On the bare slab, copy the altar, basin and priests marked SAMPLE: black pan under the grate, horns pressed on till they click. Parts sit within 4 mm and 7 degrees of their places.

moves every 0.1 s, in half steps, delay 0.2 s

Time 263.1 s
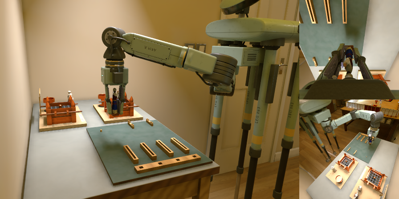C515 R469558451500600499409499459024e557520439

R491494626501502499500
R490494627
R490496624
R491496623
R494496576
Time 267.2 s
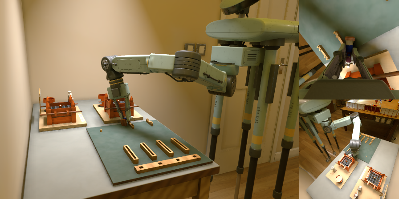C515 R475583497527595486406529516017e532519453

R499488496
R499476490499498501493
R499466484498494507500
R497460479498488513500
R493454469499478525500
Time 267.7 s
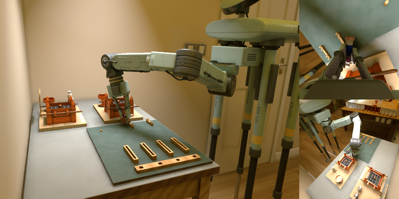C515 R475580495526595486405528515016e533518453

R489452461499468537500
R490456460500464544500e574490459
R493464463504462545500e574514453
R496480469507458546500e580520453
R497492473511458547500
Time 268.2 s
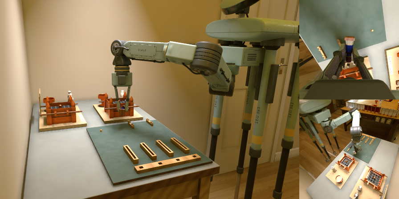C515 R472568486499599488401498489017e547512447

R498500477514460547500
R499502479518460546500
R499502479522460548504
R499502479524462546500
R499502479528464545500
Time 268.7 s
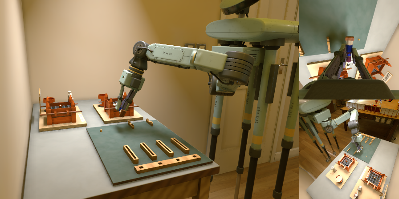C515 R472566479460591492422462450015e569518436

R499502479531466545500
R501500480534468545500
R501500480536470545500e574612491
R499500479538474544500
R499502479539476545500
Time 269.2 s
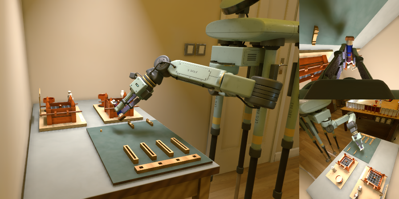C515 R472566474427568496463456418015e591536430

R502502479541480544500
R502500479544482544500
R501502477545486543500
R501508480542490540500
R501528483533492530500e534612578
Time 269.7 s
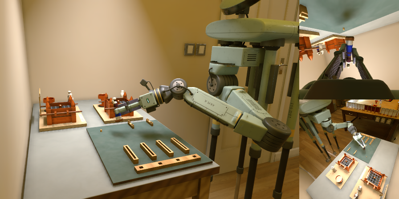C515 R472567468406533499495483402015e608574436

R500546492521496519500e529578566
R500546497510498510500e522548545
R500534497504500502500e512520522
R500518500e505504506
Re503500500
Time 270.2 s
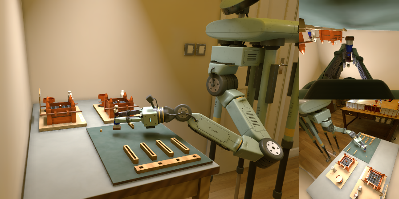C515 R472575465401513500501505400015e616602455

R500502500
hold
hold
R500508500
R500518500
R500518500
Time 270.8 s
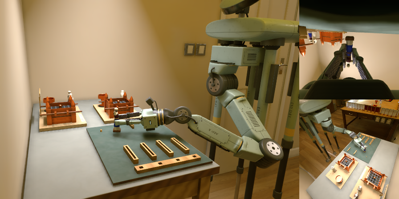C515 R472577465401514500500505400015e616602456

R501512499
R500506500
hold
R500502500500500500500
hold
R499502499500500500521
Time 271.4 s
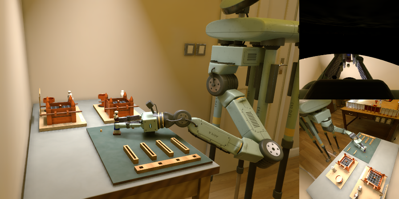C515 R472580465401513500500505400015e617603457

hold
hold
R500502500
hold
hold
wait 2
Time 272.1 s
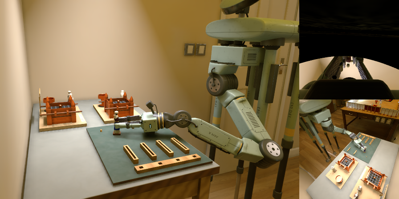C515 R472580465401513500500505400017e618604458

hold
hold
R503498500
R514494501
R527490500501500499510
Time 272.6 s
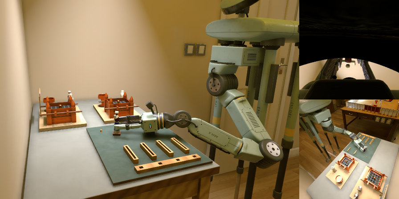C515 R472580465401513500500505400036e618604458

R531480498509498492500e523472487
R530472500518496484500
R523462501529494470500
R514454501540490460500e453424426
R507452502543484455500e435402415
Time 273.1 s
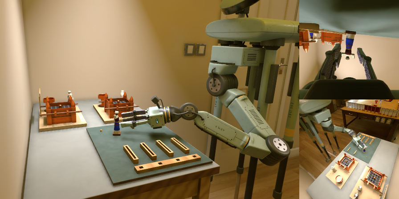C515 R479575465402522500504515401046e622599455

R503454500543480455500e426390424
R499460501540476455500
R492468500537472455500
R483476499536470456500
R479478501534466455500
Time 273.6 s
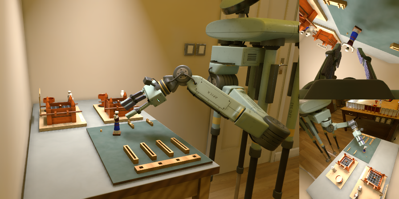C515 R481563465420560500533544416046e606573436

R479478501531464454500
R482480501527462456500
R480480499523458454500
R480478499520456454500
R482480501514456457500
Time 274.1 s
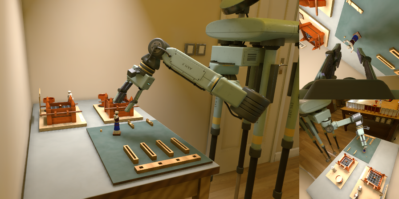C515 R476558465451587501575542449046e582546430

R482484501512456457500e428404534
R483504502507460461500e441424533
R486520499504464466500e445458529
R490532498502474476500e462476521
R493530498501482483500e478472518
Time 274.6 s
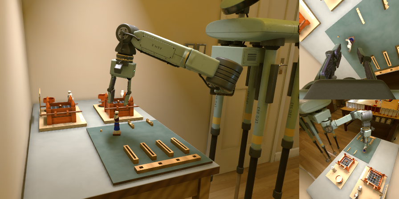C515 R471555465489599500599511488046e560523437

R497518500500490492500e490482510
hold
hold
hold
R500512500499494501500
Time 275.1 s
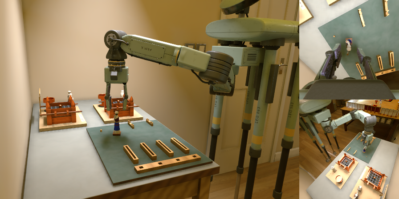C515 R469560465500600501600500500046e554518440

R500528500497490500500
R500546500
R499558501500498500500
R499566499
R500566500
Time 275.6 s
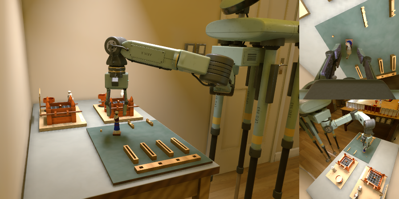C515 R469568465500600500600500505046e555520440

R500562500
R500552500
R500536500
R501520501
R500508500
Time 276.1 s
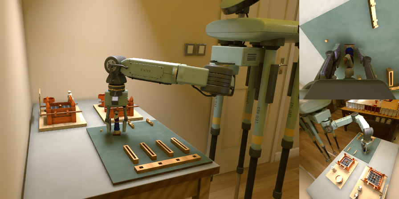C515 R469584465500600500600500505046e555528437

hold
hold
R500500500500500500477
hold
hold
hold
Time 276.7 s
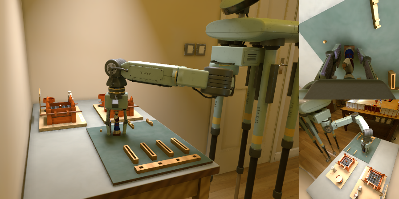C515 R469586465500600500600500505045e555529437

hold
hold
hold
hold
hold
